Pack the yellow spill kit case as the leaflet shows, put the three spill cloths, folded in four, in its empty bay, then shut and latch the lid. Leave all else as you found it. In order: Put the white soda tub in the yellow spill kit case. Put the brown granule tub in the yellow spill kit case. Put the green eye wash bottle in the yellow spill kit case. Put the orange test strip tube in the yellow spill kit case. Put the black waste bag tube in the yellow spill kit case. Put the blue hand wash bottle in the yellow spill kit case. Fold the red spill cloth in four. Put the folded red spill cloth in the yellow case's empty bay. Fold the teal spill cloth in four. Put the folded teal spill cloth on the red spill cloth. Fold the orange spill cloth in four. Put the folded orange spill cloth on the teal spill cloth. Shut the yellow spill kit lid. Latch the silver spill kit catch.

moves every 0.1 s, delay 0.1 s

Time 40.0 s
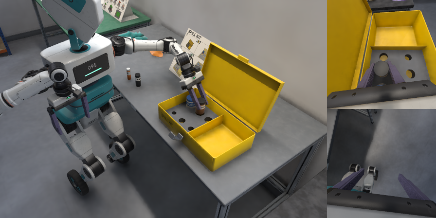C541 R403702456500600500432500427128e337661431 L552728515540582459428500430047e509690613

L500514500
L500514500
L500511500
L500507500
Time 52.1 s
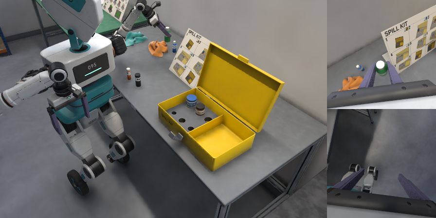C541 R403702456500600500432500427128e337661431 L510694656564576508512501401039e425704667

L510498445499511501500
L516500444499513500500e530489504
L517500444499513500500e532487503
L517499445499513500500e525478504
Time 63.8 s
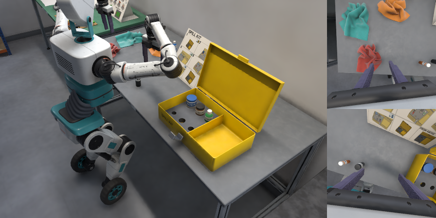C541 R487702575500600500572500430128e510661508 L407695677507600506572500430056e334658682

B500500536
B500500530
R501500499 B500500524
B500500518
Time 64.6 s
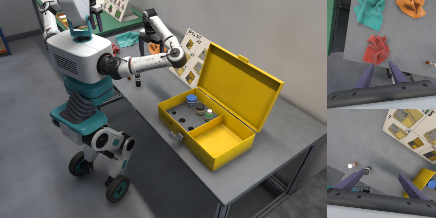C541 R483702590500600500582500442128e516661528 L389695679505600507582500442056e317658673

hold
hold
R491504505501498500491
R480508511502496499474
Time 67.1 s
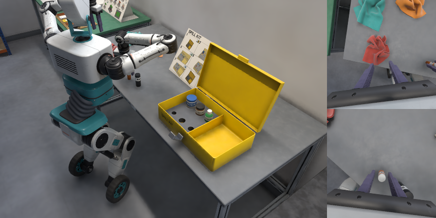C541 R444739612505599513593500464046e508666571 L389695679505600507581500442056e317658673

R500500500500500500494
hold
R500500500500500500494
hold
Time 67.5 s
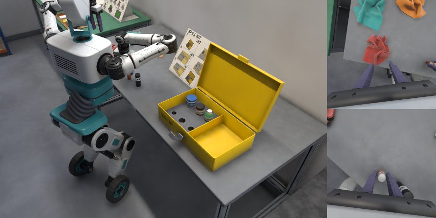C541 R444739612505599513593500464030e508666571 L389695679505600507581500442056e317658673

R500500500500500500494
hold
R500500500500500500494
hold
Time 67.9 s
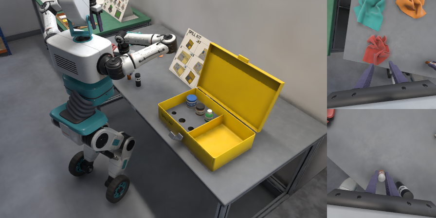C541 R444739612505599513593500464024e508666571 L389695679505600507581500442056e317658673

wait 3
R502488501
R504475501
R505463502
R507455501
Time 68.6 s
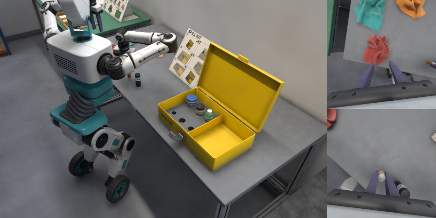C541 R445733612505599513593500464023e508663569 L389695679505600507581500442056e317658673

R510453499
R515457495500501500500e503481479
R527470487500507500500e508489469
R537485479500513500500e513500460
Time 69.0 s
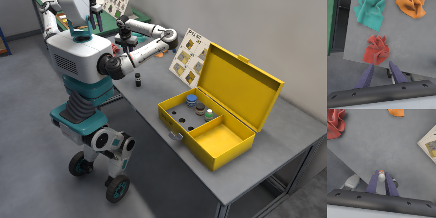C541 R451712611505599513593500462023e510654558 L389695679505600507581500442056e317658673

R542495475500515500500e514507454
R543499474499515499500
R543500473499515499500
R543500473499515499500
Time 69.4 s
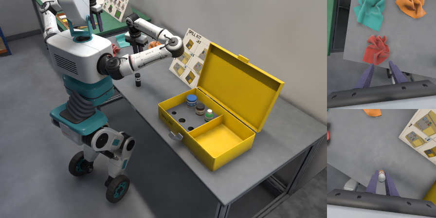C541 R467710602507599512584501445023e515657542 L389695679505600507581500442056e317658673

R543500473500515499500
R543500473500514499500
R542500472499514500500
R541500471499515500500
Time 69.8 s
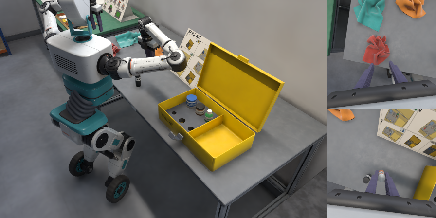C541 R488710588510599510568501426023e516666517 L389695679505600507581500442056e317658673

R534500466499516499500
R526500461500517499500
R519499456500517499500
R513500454499516499500
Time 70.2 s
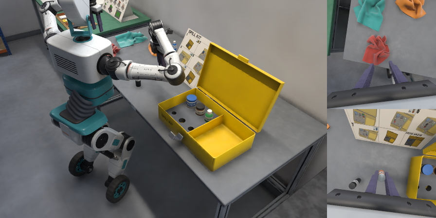C541 R502710573512599508547501412023e510674498 L389695679505600507581500442056e317658673

R507500465499513500500
R504500477499509500500
R504500483499506500500
R504500484500505500500e490502486 Le500501500
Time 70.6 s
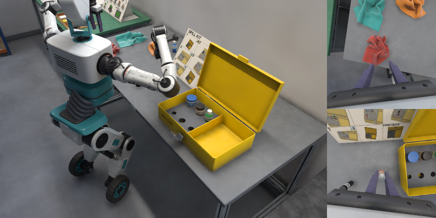C541 R505710559513599505532500405023e505677490 L389695679505600507581500442056e317658673

R504500484500506500500e489501486
R504500480499507500500e486501484
R507499468499511500500e476500473 Le500500500
R509500456500515500500e463500464
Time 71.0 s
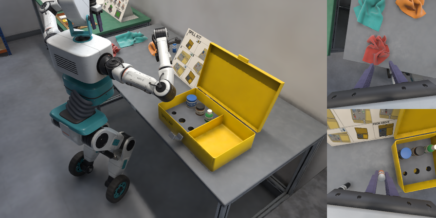C541 R506710552514599503523500403023e500678483 L389695679505600507581500442056e317658673

R510500451500517500500e454495462
R510500451500518500500e449486465
R509503454499518500500e447479470
R509507459499516499500e448475477
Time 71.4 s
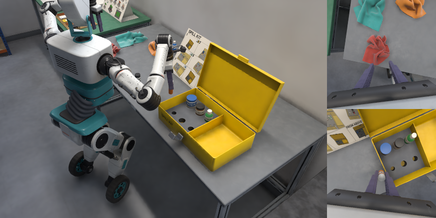C541 R511710531513599500499500400023e481676467 L389695679505600507581500442056e317658673

R507516470499510499500e455477484
R504525481500505499500e468488491
R502532491500502500500
R500532498
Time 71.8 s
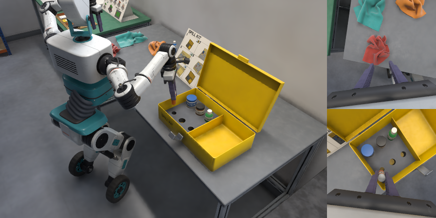C541 R514717518514599497482500402023e462667460 L389695679505600507581500442056e317658673

R500525500e497507498
R500515501e499508498
R499507501e500505499
hold
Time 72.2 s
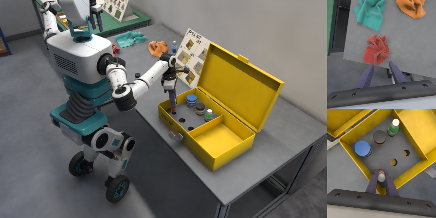C541 R514728517513599497481500402023e460669459 L389695679505600507581500442056e317658673

R500500500
hold
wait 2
R500501500
R501502500
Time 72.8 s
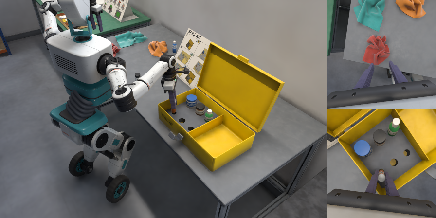C541 R514728517513599497481500402023e461670459 L389695679505600507581500442056e317658673

R501505499
R501507499
R501509499
R500511500
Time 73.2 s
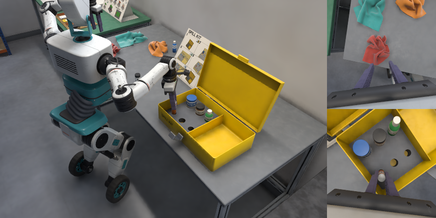C541 R514731517513599497481500402023e460670459 L389695679505600507581500442056e317658673

R500512500
R500512500
R500509500
R500506500
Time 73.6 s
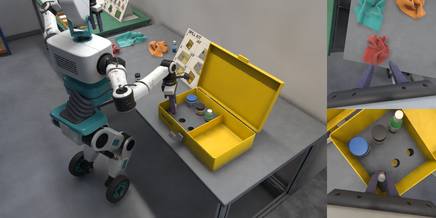C541 R514736517513599497482500402023e460670459 L389695679505600507581500442056e317658673

hold
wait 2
R500500500500500500515
hold
hold
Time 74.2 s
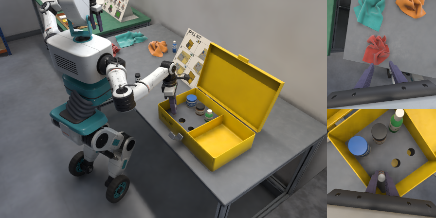C541 R514737517514599497482500402023e460669459 L389695679505600507581500442056e317658673

hold
hold
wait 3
R500489500
R500476500e501501500
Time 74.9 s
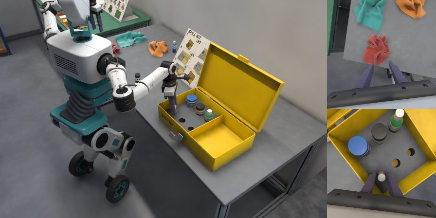C541 R514737517514599497481500402038e460670459 L389695679505600507581500442056e317658673

R500464501e505502501
R499459504
R496464514500496500500
R493474527500491501504e523488509
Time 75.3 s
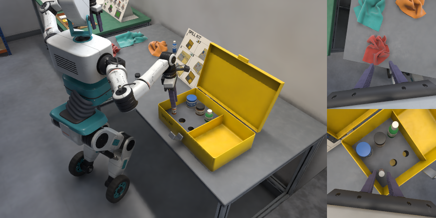C541 R514723517514599497481500402038e462669459 L389695679505600507581500442056e317658673

R491486538500487502500e528480514
R489496545500485502507e535486518
R487500547500484502500
R487500547500484502500
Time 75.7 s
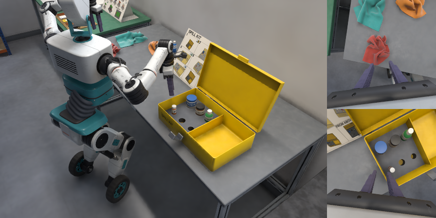C541 R510715533513599499499499400045e474664465 L389695679505600507581500442056e317658673

R488499546500484501500
R487499547501484501504
R487500547501484502500
R485500545500484502503
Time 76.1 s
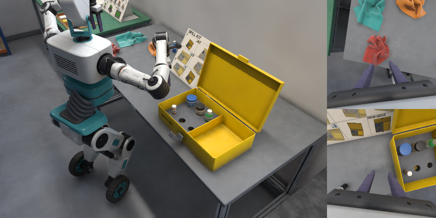C541 R504715553511599502523499403049e497670480 L389695679505600507581500442056e317658673

R479500541500484502500e539531562
R473500537500485501500e526513554 Le499500500
R466501531499485501500e519501549
R461502527499484501504e514496546 Le499501500
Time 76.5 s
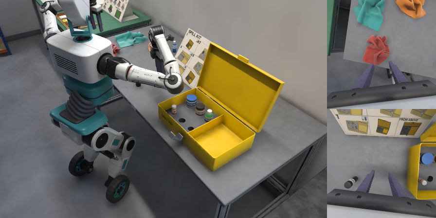C541 R495715571508600503545500411052e514682506 L389695679505600507581500442056e317658673

R459502526500484502500e510490544
R459502525500484502503e506484543 Le499498499
R459502525500485502500e502478543
R459503525499485502500e500475542
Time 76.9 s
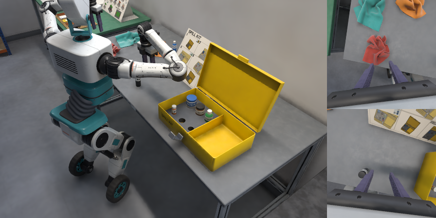C541 R478716582506600503565499424059e518677527 L389695679505600507581500442056e317657673

R464508523499486503500e496478537
R470515518500488502500e496488529
R481523512501493502500
R491530506501497502497
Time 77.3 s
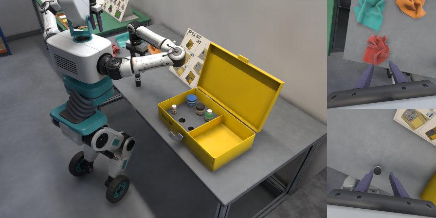C541 R462719592504600502580498439059e517668544 L389695679505600507581500442056e317658673

R497533502
R499532500
R500525500
R500517500
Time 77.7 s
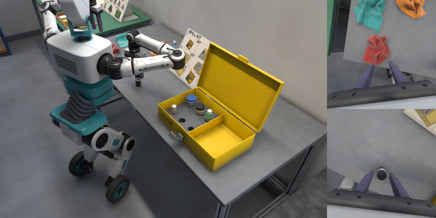C541 R460733593502600503581500442058e517676546 L389695679505600507581500442056e317658673

R500508500
R500502500
hold
R500500500
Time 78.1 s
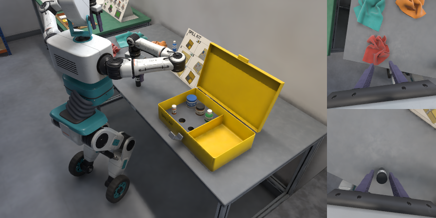C541 R460738593502600503581500442056e518678545 L389695679505600507581500442056e317658673

hold
hold
R500500500500500500493
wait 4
R500500500500500500493
hold
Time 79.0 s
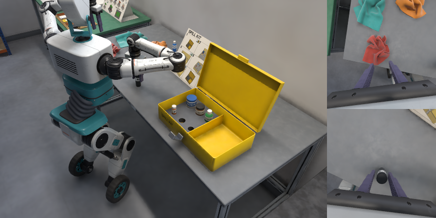C541 R460738593502600503581500442049e518678545 L389695679505600507581500442056e317658673

R500500500500500500493
hold
R500500500500500500493
hold
